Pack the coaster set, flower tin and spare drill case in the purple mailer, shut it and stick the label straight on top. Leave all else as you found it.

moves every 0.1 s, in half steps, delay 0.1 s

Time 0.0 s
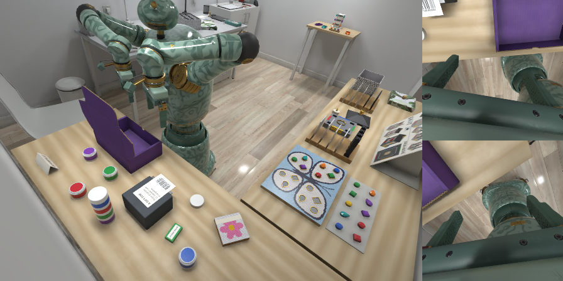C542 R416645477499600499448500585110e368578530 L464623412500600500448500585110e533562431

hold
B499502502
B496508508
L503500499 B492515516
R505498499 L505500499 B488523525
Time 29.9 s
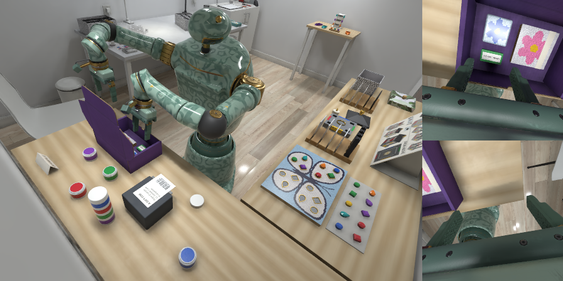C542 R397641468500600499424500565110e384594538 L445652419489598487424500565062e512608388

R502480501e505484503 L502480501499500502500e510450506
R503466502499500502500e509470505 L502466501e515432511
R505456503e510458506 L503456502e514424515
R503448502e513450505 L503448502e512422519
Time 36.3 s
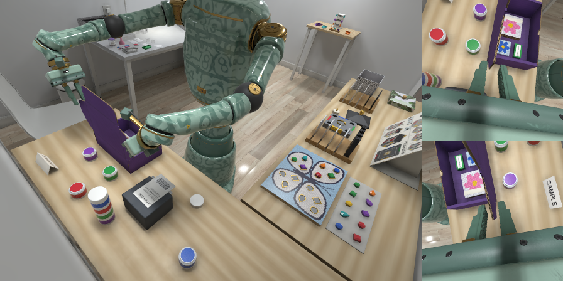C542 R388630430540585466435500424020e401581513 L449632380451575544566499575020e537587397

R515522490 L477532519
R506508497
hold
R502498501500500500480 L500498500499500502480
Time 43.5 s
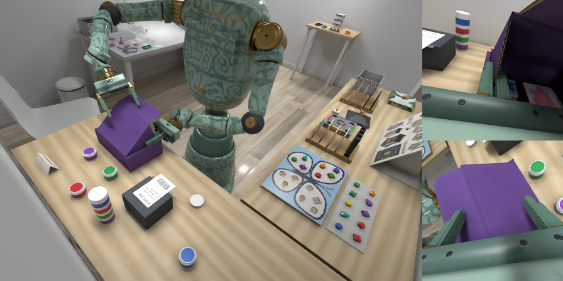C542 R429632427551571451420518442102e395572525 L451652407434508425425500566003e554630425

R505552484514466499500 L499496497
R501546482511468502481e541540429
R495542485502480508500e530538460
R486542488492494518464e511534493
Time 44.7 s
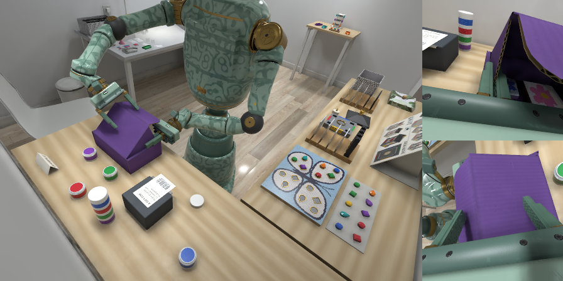C542 R432637424566571474440529426098e404581508 L451652405436508424424501564003e553630425

R493462508497502512500e486480517 L499492502508502493500
R494464506498502511500 L499490497512500491500
R498480503 L499492497513498489500
L498494499509498492500
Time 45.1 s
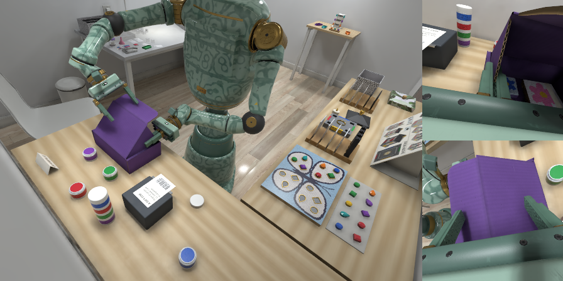C542 R430629425560575473437524426102e401578511 L451651406436518426424500565002e554629424

hold
L500498500
R501500503
hold
L502498501500500500510
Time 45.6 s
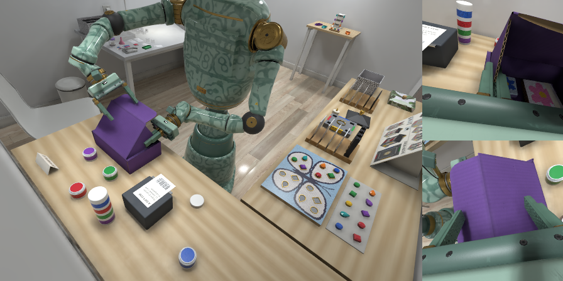C542 R430629425560575473437524426102e401577511 L451650405437522426424500565002e554629424

L502498501500500500507
hold
hold
L500500500499500502500
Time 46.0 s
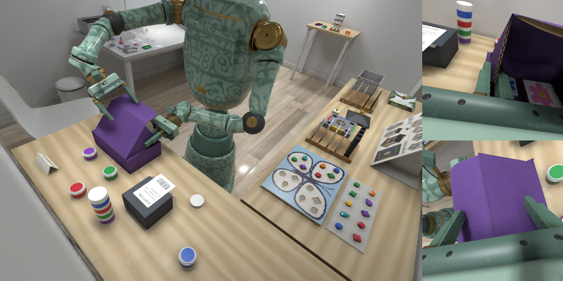C542 R430629425560575473437524426102e401577511 L451650405436522426424500565009e554629423

L500502500492500507500
L499504502483500513500
L501504503481500517500
L502502501483500513500
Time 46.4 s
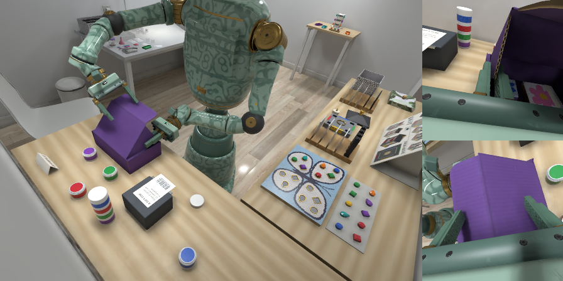C542 R430629425560575473437524426103e401577511 L450651405435512425424500565009e553629424

hold
hold
hold
L500498500500500500491
hold
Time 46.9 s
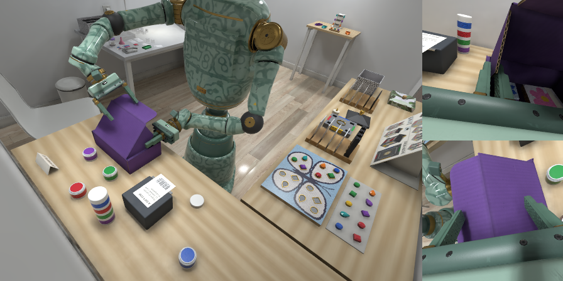C542 R430629425560575473437524426103e401577511 L451651405435505424424501565009e553630426

hold
hold
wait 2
R504510505
R508522509
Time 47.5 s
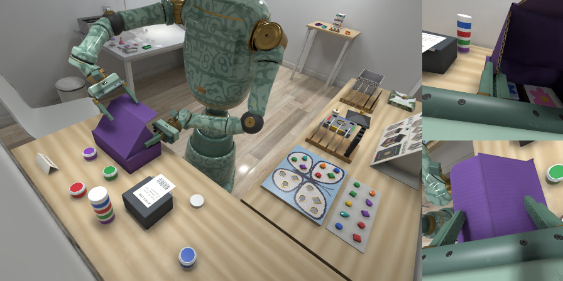C542 R430629425560575473437524426103e401577511 L451651405435505424424501565002e553630426

R508528509
R504526505 L502498501500500500500
R500524500
R498522496 L500498500
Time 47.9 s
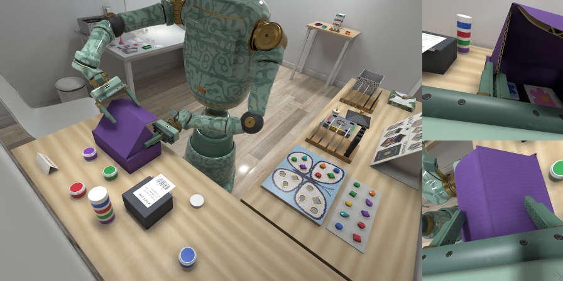C542 R431634426561575473437525426103e401580512 L451651405435505424424501565002e553630426

hold
R500508500
hold
R500504500
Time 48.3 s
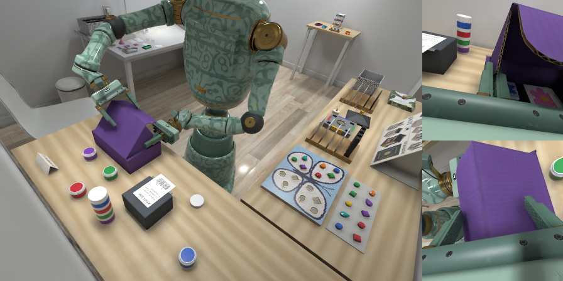C542 R431636426561575473437525426103e402582511 L451651405435505424424501565002e553630426

hold
R500504500
R499514497
R496524495
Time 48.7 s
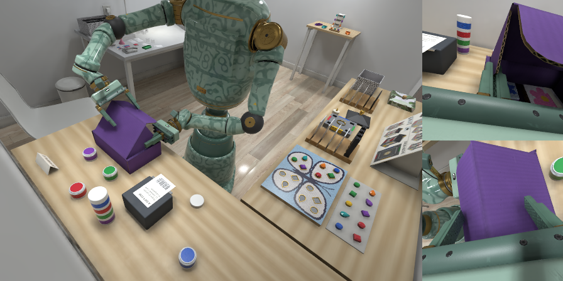C542 R431637426561575473437525426103e402582511 L451651405435505424424501565002e553630426

R495526493
R493524492498502503481
R492526491493500508500
R492524491490500510466
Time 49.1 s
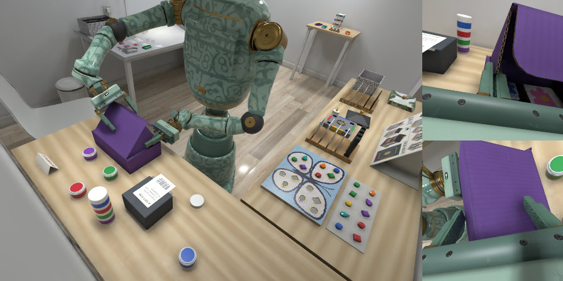C542 R429641423560575471436522426089e404584510 L451651406435505424424500565002e553630426

R492522491493500508500
R493518492498500503500
R493518492
R496516495502500501494
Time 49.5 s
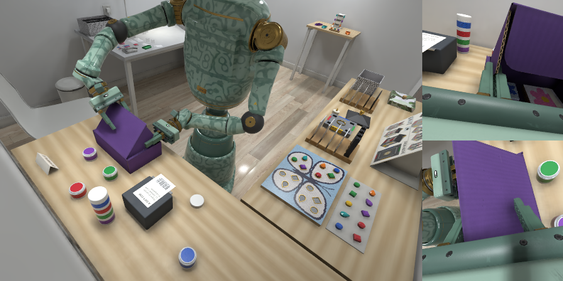C542 R427642421556576467436515425070e404585510 L451651406435506424424501565002e553630426

hold
hold
L499498502499500502510
hold
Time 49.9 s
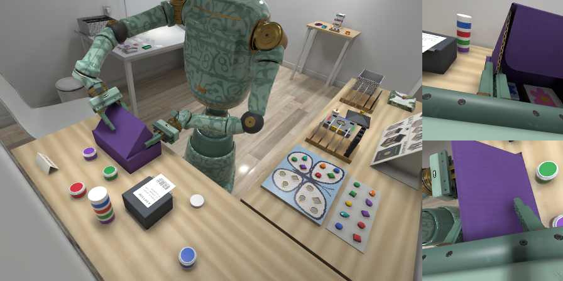C542 R427642421556576467436514425070e404585510 L451651405435505424424501565002e553630426

hold
L501502498
L505502503
L530502529e522508506
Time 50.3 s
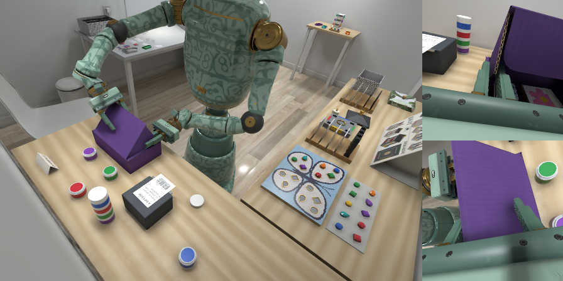C542 R427642421556576466436514425070e404585510 L451651406435505424424500565012e553630426

L557502549e545512510
L581502519e570500494
R500514500504500500500 L587500474499500497500e582482474
R502520504497500505500e495498509 L563500455492502486500e562472464
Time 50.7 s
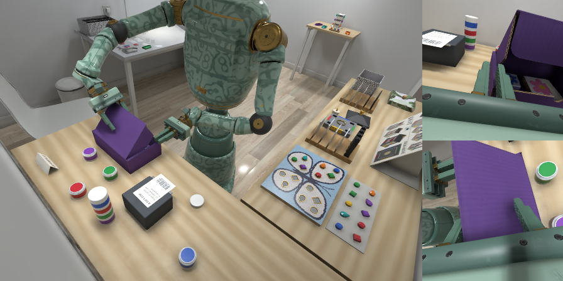C542 R427642421556576466436513425070e404586510 L464651411435505424424501565012e562631426

R507530508488500514500 L531500462485506475500e533470463
R509536512483500518500 L513500470481508468500
R508538514484500516508 L511500474481508466500
R509538512487500515500 L512500472480508467500
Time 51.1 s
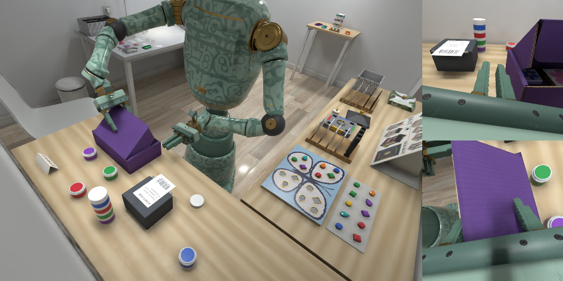C542 R428646422547577456435496424069e401585515 L471651403433509427429521567012e571625419

R507538511488500514510 L512500472480508467500
R507538511488500514500 L512502472481508466500
R507530511490500510500 L512500475481508466508e506466469
R509518512506500497500 L512498475480508467500
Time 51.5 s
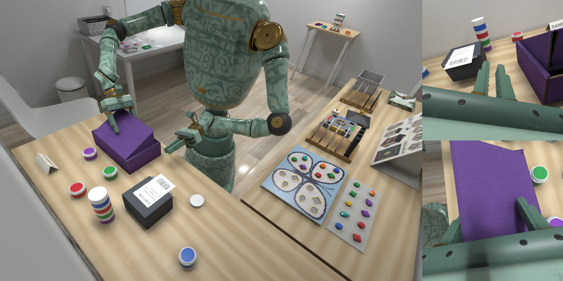C542 R430651424538575446436479426081e399588522 L473651398431514429442547566012e574619413

R512508516524500482529 L513500473480508467510
R518506522528500479500 L513500473481508468500
R523506525522500482500 L512498475481508468507
R528502532 L514500476481508466500
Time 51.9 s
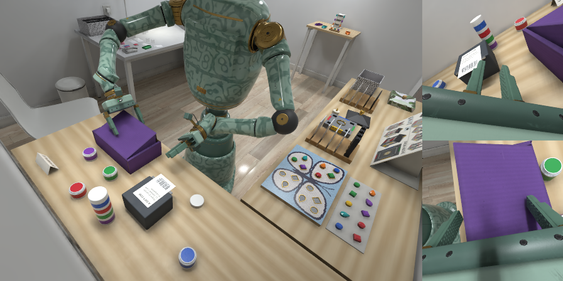C542 R432652427545577454435493424110e400589521 L476651392431520431459568560033e576613407

R529492538 L514500476481508466500e503468479
R535490543500500500500 L515500474480508467500e503468479
R538496545500500500500 L515498474480508467500e501470482
R530514536 L515498474480506467500
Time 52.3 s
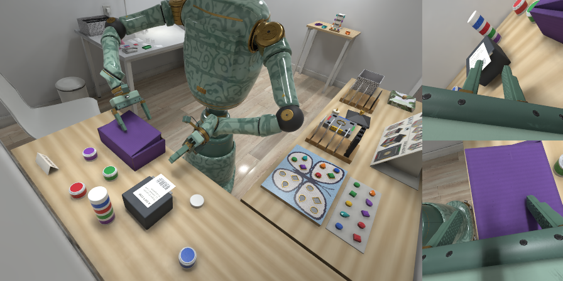C542 R439652435546577456435496424110e398587525 L479651387432526431481584550033e577606403

R518526522 L513498473481506468500
R508528509 L513500473481508466500
R504522505 L515500474481508466500
R502518504 L514500476481508468500
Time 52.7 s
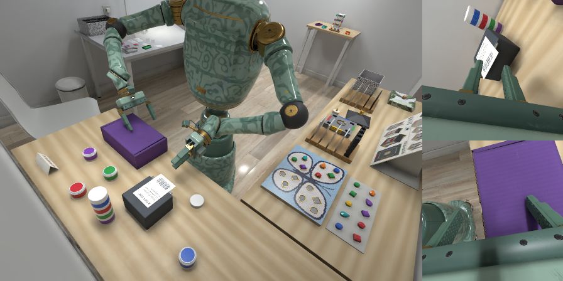C542 R442655438546577456435496425110e398588528 L481651381435532430505593537033e578601400

R503514502 L514498476482508471500e498474487
L509498484489504480500
L504500493
hold
